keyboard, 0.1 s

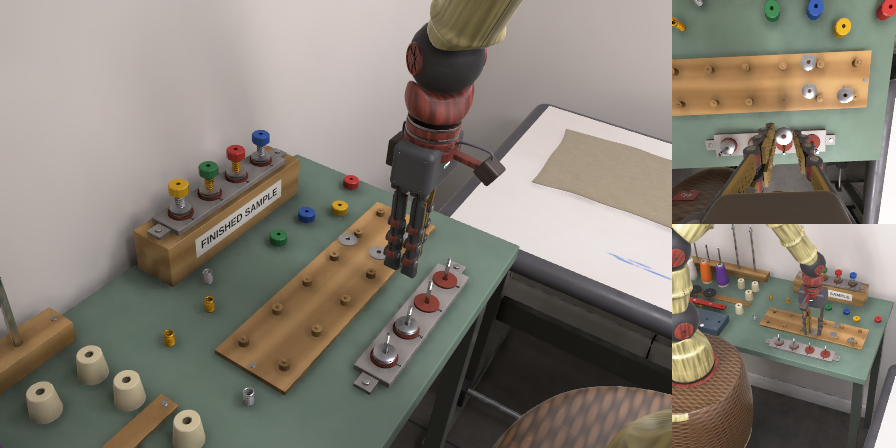R 138 539 656, 0 100 1, 55 0 84, 28. Camera 623, 4 60 80, 100 -7 0

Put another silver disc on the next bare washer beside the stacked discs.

> d9 f1 s7 x6
